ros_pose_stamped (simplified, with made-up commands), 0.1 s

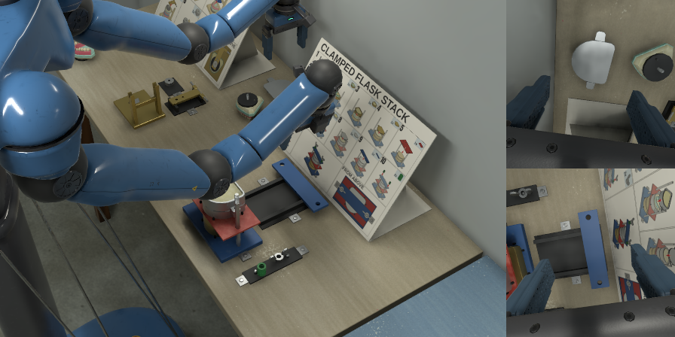R 553 181 1006, -12 28 -95, 91 41 0, 94. L 576 557 973, 0 0 -100, -93 -38 0, 94. Base. Camera 293 -1050 2174, 8 70 -71, 99 -13 -1
right_pose: {position: {x: 0.5534, y: 0.1812, z: 1.0056}, orientation: {x: -0.537, y: -0.829, z: -0.085, w: 0.129}}
right_gripper: {position: 0.0936}
left_pose: {position: {x: 0.5756, y: 0.5573, z: 0.9733}, orientation: {x: 0.829, y: -0.559, z: -0.001, w: 0.001}}
left_gripper: {position: 0.0940}
base: {forward: 0.0000, left: 0.0000, turn_left: 0.000}

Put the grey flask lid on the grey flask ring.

right_pose: {position: {x: 0.5526, y: 0.1815, z: 0.9844}, orientation: {x: -0.537, y: -0.829, z: -0.085, w: 0.129}}
left_pose: {position: {x: 0.5749, y: 0.5575, z: 0.9527}, orientation: {x: 0.829, y: -0.559, z: 0.000, w: 0.001}}
base: {forward: 0.0000, left: 0.0001, turn_left: 0.000}
